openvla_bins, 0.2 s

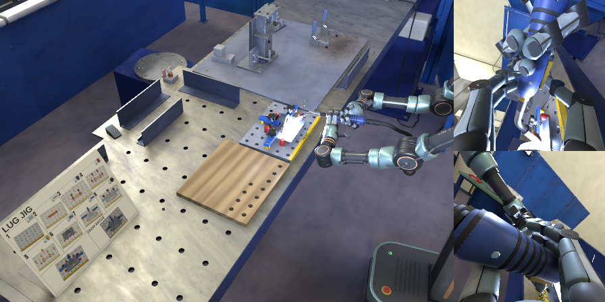R 500 -119 1818, -55 50 -67, -60 -80 -10, 0, tips 0 -4 139, 12 4 141, -12 9 142. L 466 -145 1866, 34 -71 62, 29 71 65, 39, tips 0 32 145, 12 -23 146, -12 -26 146. Base. Camera 1283, -3 -74 -67

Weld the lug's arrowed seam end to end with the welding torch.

129 128 128 128 128 128 0 128 128 128 128 128 128 128 128 128 128 128 128 128 128 128 47 128 128 128 128 128 128 128 128 128 128 128 128
